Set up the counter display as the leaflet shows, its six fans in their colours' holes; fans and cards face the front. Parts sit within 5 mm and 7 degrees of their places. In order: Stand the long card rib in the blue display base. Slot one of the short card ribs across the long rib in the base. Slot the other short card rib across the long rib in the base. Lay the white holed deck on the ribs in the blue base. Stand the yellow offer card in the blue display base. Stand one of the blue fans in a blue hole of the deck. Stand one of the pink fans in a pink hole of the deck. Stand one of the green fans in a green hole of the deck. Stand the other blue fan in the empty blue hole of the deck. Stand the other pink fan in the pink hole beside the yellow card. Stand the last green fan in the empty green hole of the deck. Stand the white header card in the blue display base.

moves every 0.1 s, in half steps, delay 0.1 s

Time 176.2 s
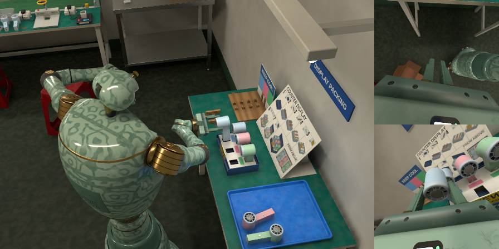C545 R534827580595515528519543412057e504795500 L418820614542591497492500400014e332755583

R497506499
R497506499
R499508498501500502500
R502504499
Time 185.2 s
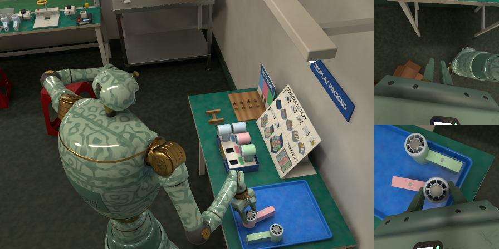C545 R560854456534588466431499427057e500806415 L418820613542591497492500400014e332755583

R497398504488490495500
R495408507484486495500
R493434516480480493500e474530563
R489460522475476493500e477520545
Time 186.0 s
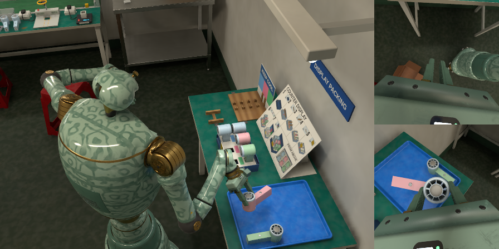C545 R556827463551573455452482414057e492815431 L418820613542591497492500400014e332755583

R485488527475474493500e496500500
R487486526475474493500e497500499
R487486526475474493500e499500498
R485488527475474493500e499500498
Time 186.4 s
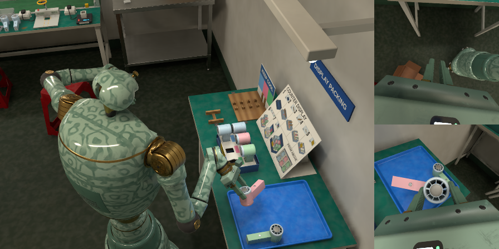C545 R553824469564562454468467411057e491815431 L418820613542591497492500400014e332754583

R485488527475476493500e499500498
R488486527474474491500e501500497
R488486527476474490500e503500496
R486486528477474492500e503498496
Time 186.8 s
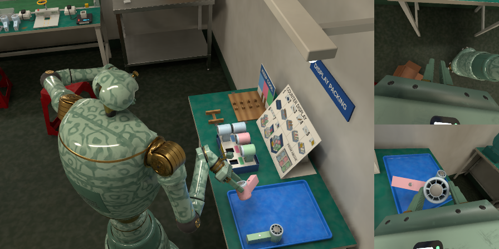C545 R550821475576549458484451414057e491815431 L418820613542591497492500400014e332755583

R486486528475474493500e503498498
R484488529475474493500e505498497
R485488531475474493500e516494496
R485486531475474493500e525490495
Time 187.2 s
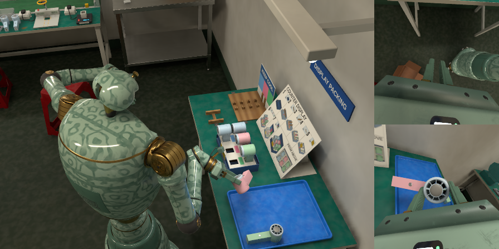C545 R547818482587537466497436423057e491815430 L418820613542591497492500400014e332755583

R487488530475476493500e520492495
R488490532476476490500e520494498
R489490534476474490500
R489490534475474493500
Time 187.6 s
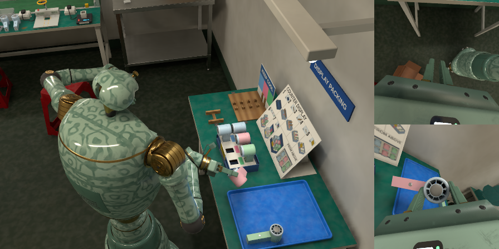C545 R544816489594526478507422437057e496813430 L418820613542591497492500400014e332754583

R491492533475474493500
R492492534475474493500
R491494537475474493500
R491496537475474493500
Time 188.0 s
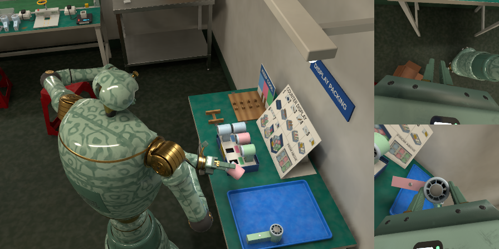C545 R541814497598518493513411456057e504810430 L418820613542591497492500400014e332754583

R494496538475474493500
R497496539475474493500
R497498539474474491500
R497500539475474493500
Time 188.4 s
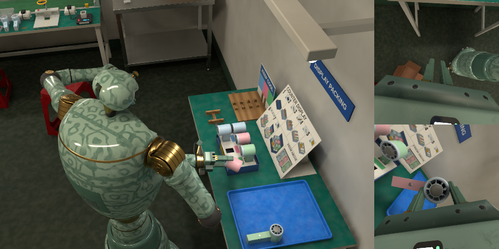C545 R540814506599513510515404477057e513807433 L418820613542591497492500400014e332754583

R496500541475474493500
R496500541475474493500
R498500540477474492500
R498502540477474492500
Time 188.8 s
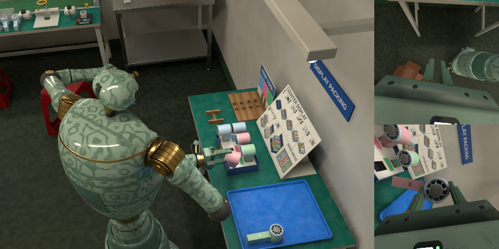C545 R539814515596511527512401499057e522801437 L418820613542591497492500400014e332754583

R497502548475474493500
R496502558475474493500
R495502576475474493500e534472556
R494504595476476495500e528474574
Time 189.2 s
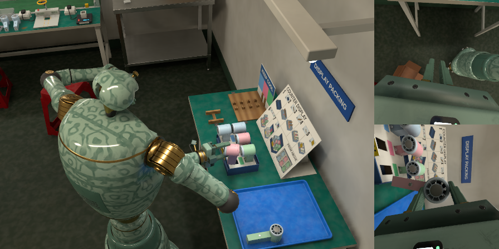C545 R539815526589512544504402519057e530795443 L418820613542591497492500400014e332754583

R495504606481480495500
R495506606484482495500
R497516589487486498500
R500528569493490499500
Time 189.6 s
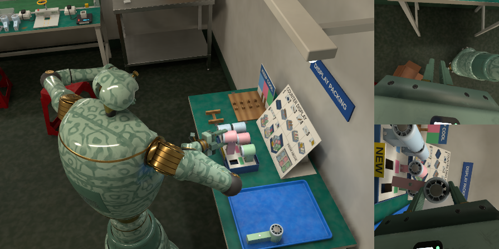C545 R538816548582516555495406534057e534791460 L418820614542591497492500400014e332754583

R502536545
R503536526
R501522511500500500500
R499506503
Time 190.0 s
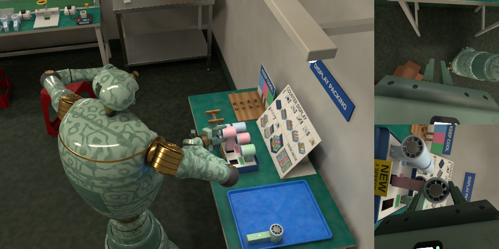C545 R539824559580518558493407537057e531791469 L418820614542591497492500400014e332754583

hold
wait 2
R502500499
R504504500500498500500
R504508500
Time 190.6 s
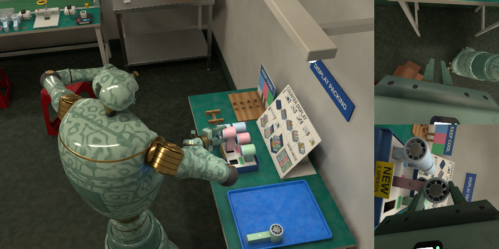C545 R539825560580518558493408538057e531792470 L418820614542591497492500400014e332754583

R502508499500498500500
R499510498
R499508498
R500508500
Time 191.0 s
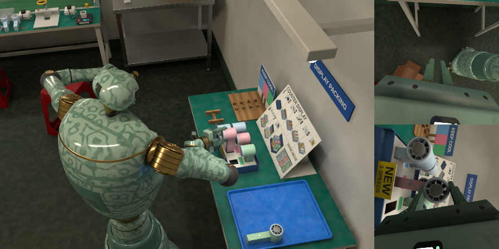C545 R539827560579518559493408538057e531791469 L418820614542591497492500400014e332754583

R500508500
R499508498
R499504498
hold
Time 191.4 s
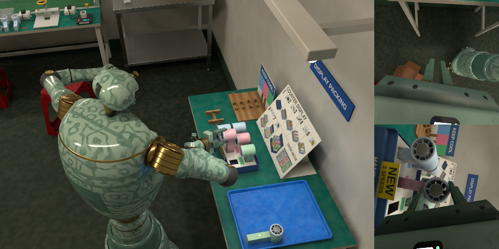C545 R539829560579518559493408538057e531792470 L418820614542591497492500400014e332754583

hold
R500512500
R500524500
R499530498
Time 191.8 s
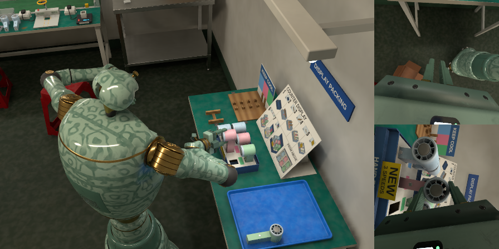C545 R539830560579518559493408538057e530792470 L418820613542591497492500400014e332754583

R499532498
R499534498
R499530498
R499518498
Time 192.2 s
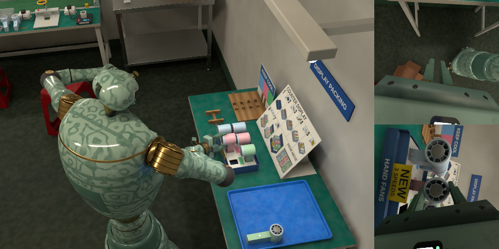C545 R539838560579518559493408537057e527795471 L418820613542591497492500400014e332754583

hold
hold
hold
R500500500500500500500
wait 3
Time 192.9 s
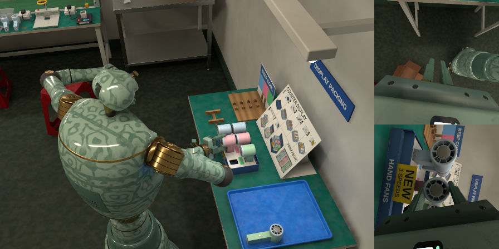C545 R539840560579517559492408537057e526796472 L418820613542591497492500400014e332754583

R500500500500500500511
hold
hold
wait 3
R481494483499500503500
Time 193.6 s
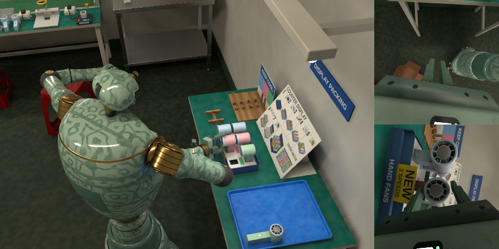C545 R539840560579517559492408538068e526796472 L418820613542591497492500400014e332754583

R460488465
R454482450503504501500
R461480444506510503500
R487482441509518508500
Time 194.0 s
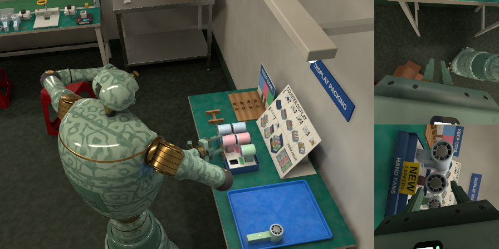C545 R532838553579518558494407537068e526798466 L418820613542591497492500400014e332754583

R515484441514526513500
R528486443517528513500
R531486441517530513503
R529486442515530514500
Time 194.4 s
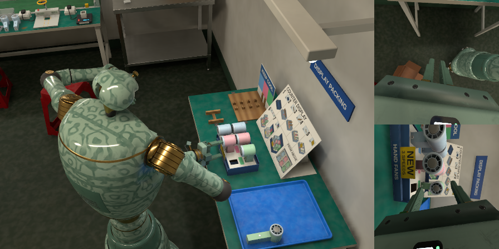C545 R533834541586521546508404528068e524801457 L418820613542591497492500400014e332754583

R527486441515530514500
R527486441517530513500
R528488440517528513500
R528488443515528514500
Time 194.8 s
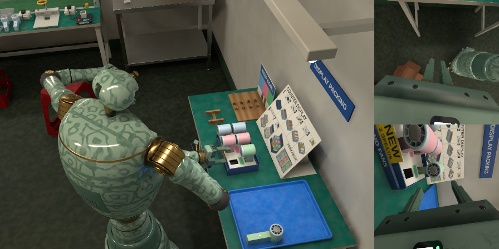C545 R540831528592527528524404512071e521804448 L418820613542591497492500400014e332754583

R526488444515530514503
R525488442515530514500
R525490442515528514500
R524492445515528514500
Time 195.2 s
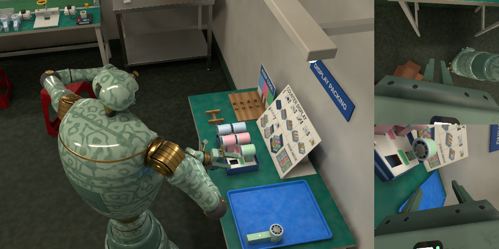C545 R546829515593536512537407494074e518805439 L418820614542591497492500400014e332754583

R525492447517530513500
R524494450516530512500
R523496448515530514500e482504480
R523496451515528514503
